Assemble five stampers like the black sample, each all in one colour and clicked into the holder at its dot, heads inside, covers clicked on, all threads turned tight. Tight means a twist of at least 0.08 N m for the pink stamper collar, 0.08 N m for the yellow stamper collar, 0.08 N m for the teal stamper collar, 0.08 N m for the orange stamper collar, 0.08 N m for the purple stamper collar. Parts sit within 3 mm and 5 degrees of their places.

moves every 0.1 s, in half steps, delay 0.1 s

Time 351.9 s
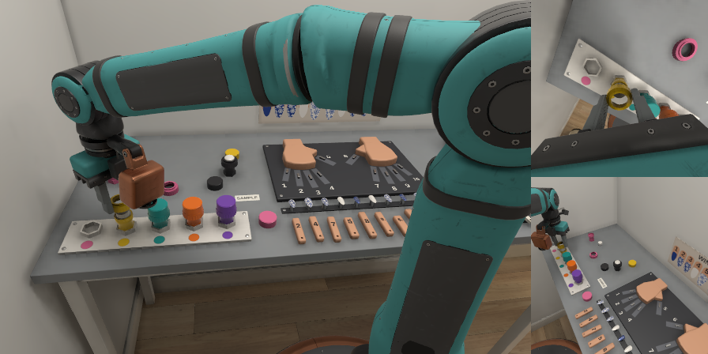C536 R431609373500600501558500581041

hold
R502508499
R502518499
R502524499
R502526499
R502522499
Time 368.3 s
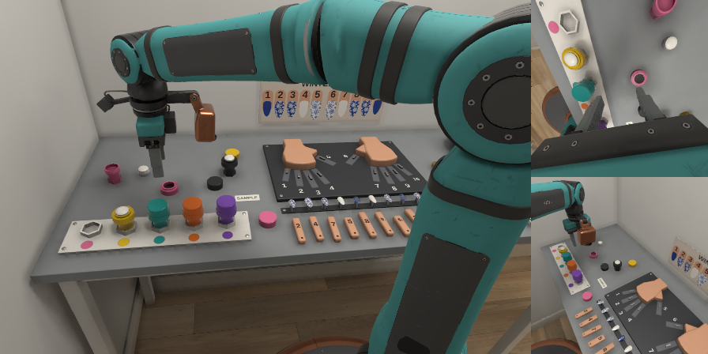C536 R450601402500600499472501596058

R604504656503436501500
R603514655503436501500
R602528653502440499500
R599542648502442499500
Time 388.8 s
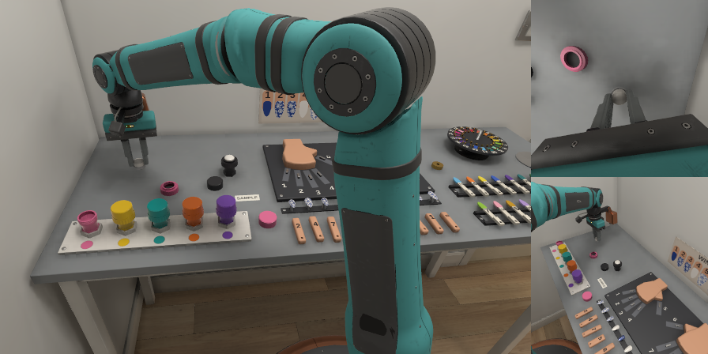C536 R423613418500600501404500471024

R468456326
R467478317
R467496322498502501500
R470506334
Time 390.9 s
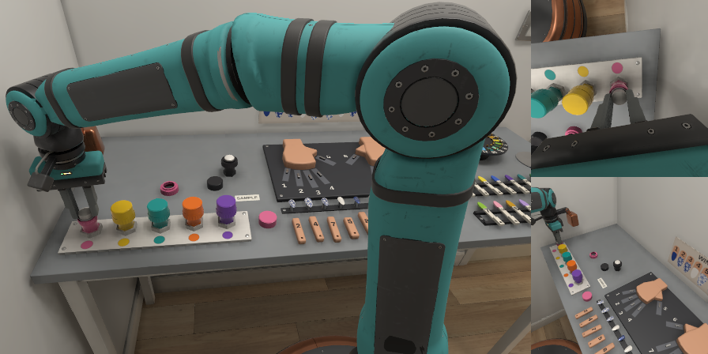C536 R414615371500600500404500473024

hold
hold
R501498497500500500535
hold
hold
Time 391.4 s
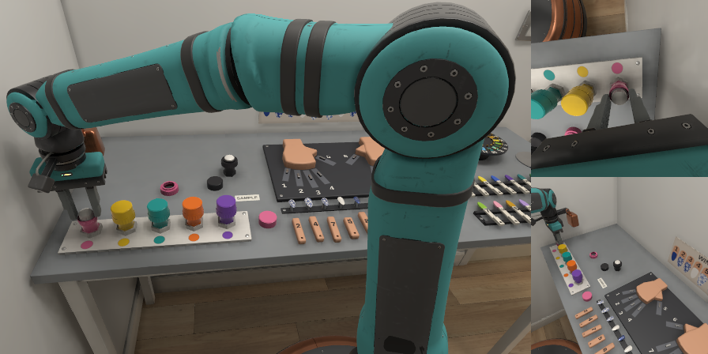C536 R414615371500600500404500473054

hold
R502492499
R504472500
R508448505
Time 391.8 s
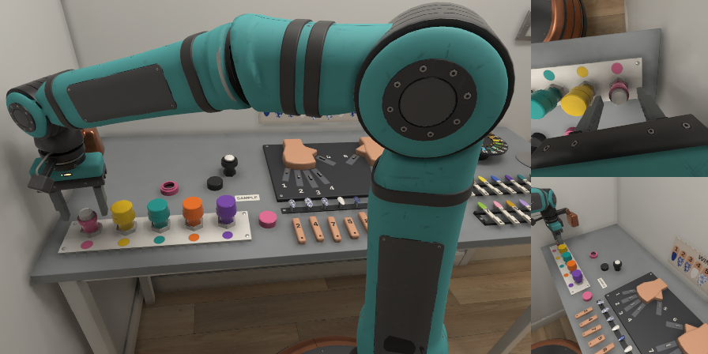C536 R414615371500600500404500473059

R525418524498498501500
R545402552497498499500
R570406584494498499500
R588426605492496498500
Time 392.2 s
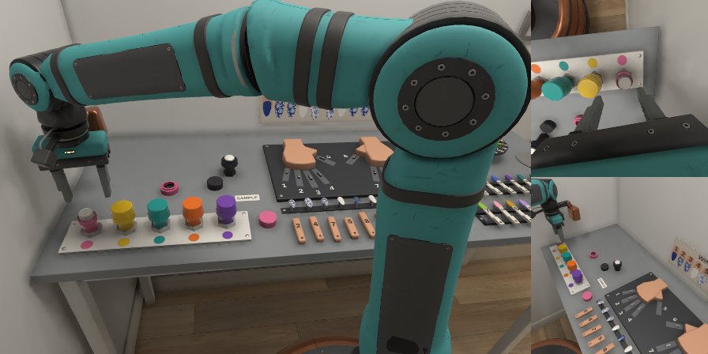C536 R418604375500600499404500472059

R600460619491496496500
R606492625491496496500
R603532621490496495500
R597566611491496496500
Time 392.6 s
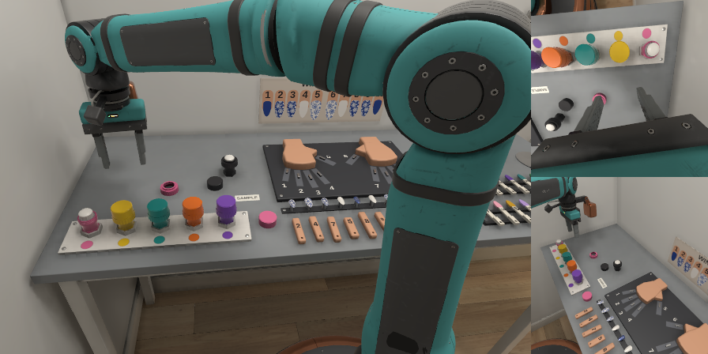C536 R434598396501600493405499470059

R578596588492496495500
R558608565493496497500
R535602537
R519582519
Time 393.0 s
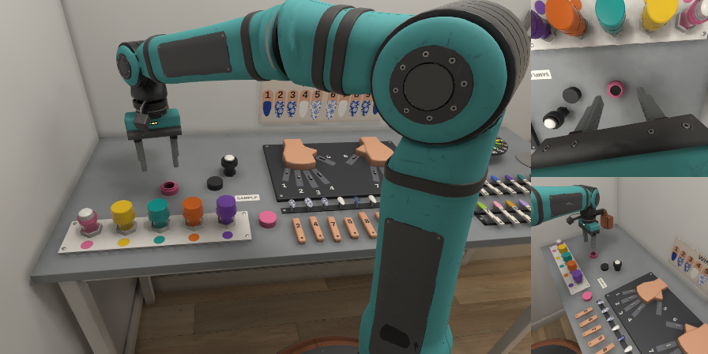C536 R444613408503599489405500468059

R509552506
hold
hold
hold
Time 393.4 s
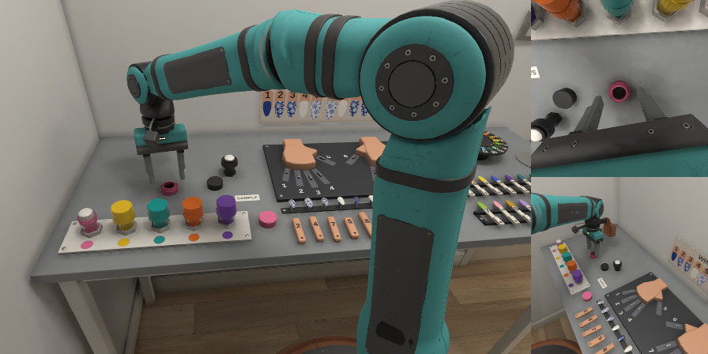C536 R445620409504599489405500468059

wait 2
R503508498
R503520498
R503530498
R503532498
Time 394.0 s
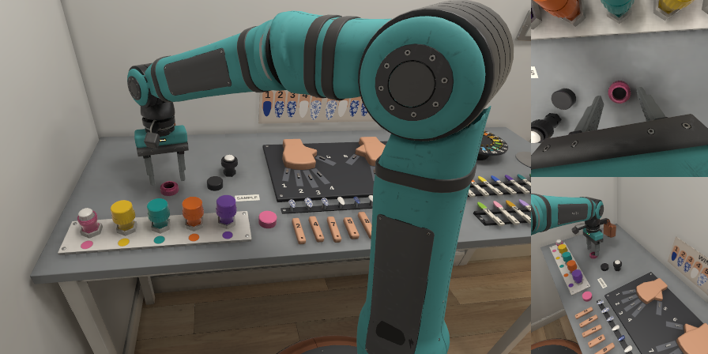C536 R445622409504599489405500468059

R502528499
R502520499
hold
hold
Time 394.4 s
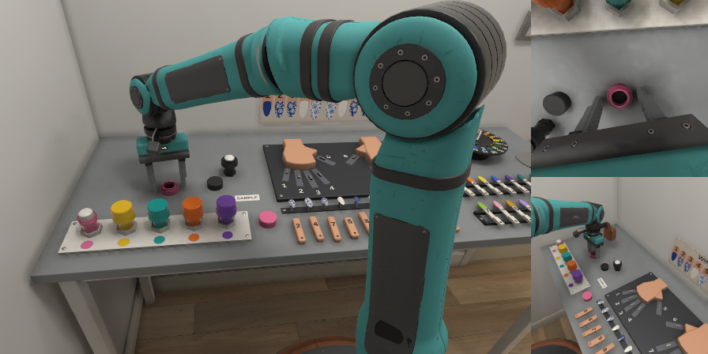C536 R445627409504599489405500468059

hold
R502498499500500500460
R502498499500500500460
R502498499500500500460
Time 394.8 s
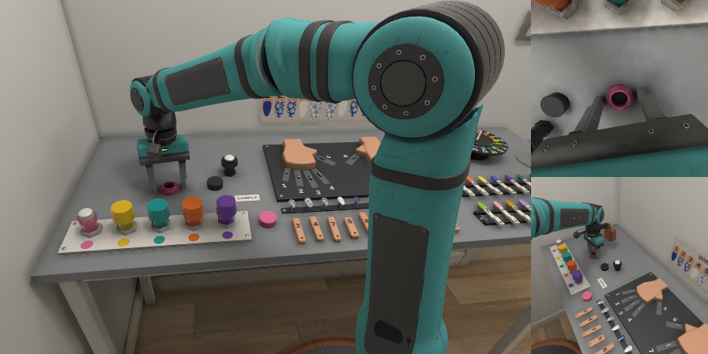C536 R445627409504599489405500468045

R501498497500500500490
R501498497500500500490
R501498497500500500490
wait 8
R501474497
R496448490
